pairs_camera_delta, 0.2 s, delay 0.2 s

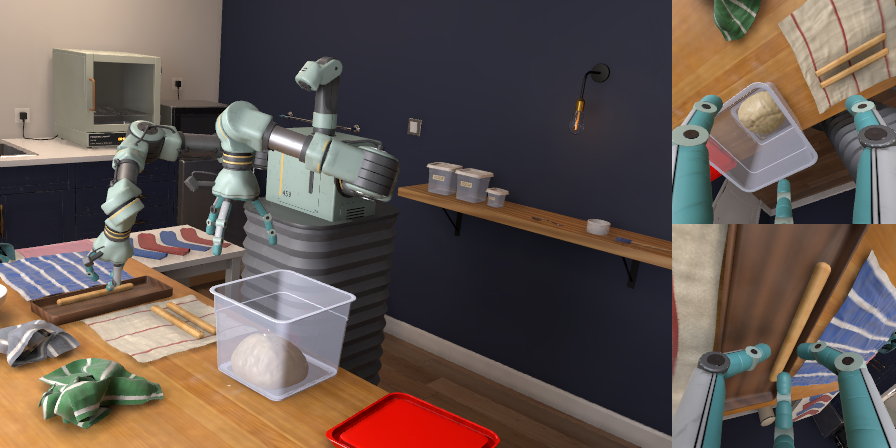R -575 137 1709, -35 75 56, -51 -65 56, 35, tips 0 -26 146, 23 13 147, -22 13 147. L -212 30 1412, -9 96 25, -71 -24 67, 142, tips 0 82 147, 71 -41 147, -71 -41 147. Base. Camera 1579, 9 -96 -25

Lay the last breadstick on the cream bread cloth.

R: position x=-23 y=+4 z=+15 rotation rx=+1.7 ry=-9.6 rz=-1.3 thumb thumb_x=+0 thumb_y=+0 thumb_z=+0 index index_x=-1 index_y=+0 index_z=+0 middle middle_x=+0 middle_y=+0 middle_z=+0 | L: position x=+0 y=+0 z=+0 rotation rx=+0.0 ry=+0.0 rz=+0.0 | base forward=+0 left=+0 turn_left=+0.0
